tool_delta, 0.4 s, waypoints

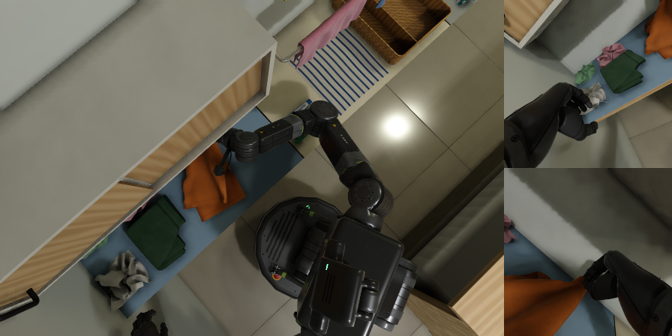R -165 1062 262, -34 91 24, -75 -41 52, 0, tips 15 49 120, 18 59 126, 4 55 125, -13 50 122, -28 52 109. L -278 1025 -330, -10 99 10, 69 14 -71, 30, tips 15 -25 124, 21 -69 125, 4 -69 125, -12 -70 122, -27 -72 109. Base. Camera 1179, 0 99 12, 100 0 0

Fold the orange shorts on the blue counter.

R477491503500501497500t504518491i501481492m501493497r500500500l500501500 L501500500500500500499t500499500i500501500m500500500l500500500 B500500500
